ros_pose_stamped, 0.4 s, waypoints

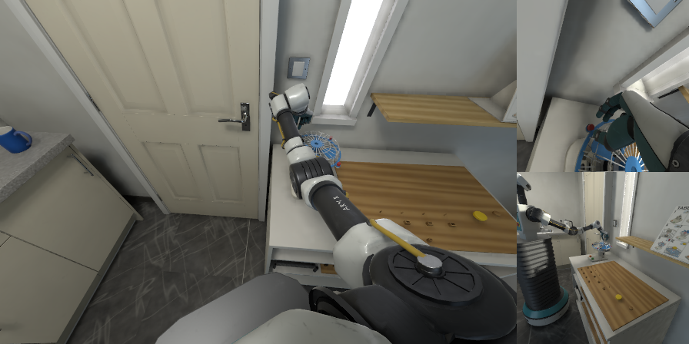R 633 -506 213, 0 0 -100, 57 -82 0, 22, tips 15 29 124, 25 65 126, 6 66 125, -10 40 64, -21 39 56. Base. Head -26 47. Camera 72 -40 705, 60 -30 -74, -44 -90 1
pose: {position: {x: 0.6325, y: -0.5060, z: 0.2128}, orientation: {x: 0.954, y: 0.299, z: 0.001, w: 0.001}}
gripper: {position: 0.0218}
thumb: {thumb_x: 0.0151, thumb_y: 0.0289, thumb_z: 0.1241}
index: {index_x: 0.0246, index_y: 0.0653, index_z: 0.1257}
middle: {middle_x: 0.0059, middle_y: 0.0660, middle_z: 0.1252}
ring: {ring_x: -0.0100, ring_y: 0.0402, ring_z: 0.0642}
little: {little_x: -0.0215, little_y: 0.0391, little_z: 0.0561}
base: {forward: 0.0000, left: 0.0000, turn_left: 0.000}
head: {pan: -0.455, tilt: 0.822}

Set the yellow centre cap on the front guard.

pose: {position: {x: 0.6329, y: -0.5058, z: 0.2153}, orientation: {x: 0.954, y: 0.299, z: 0.000, w: 0.000}}
gripper: {position: 0.0253}
thumb: {thumb_x: 0.0151, thumb_y: 0.0271, thumb_z: 0.1244}
index: {index_x: 0.0232, index_y: 0.0671, index_z: 0.1251}
middle: {middle_x: 0.0059, middle_y: 0.0671, middle_z: 0.1253}
ring: {ring_x: -0.0100, ring_y: 0.0402, ring_z: 0.0660}
little: {little_x: -0.0208, little_y: 0.0392, little_z: 0.0595}
base: {forward: 0.0001, left: 0.0000, turn_left: 0.000}
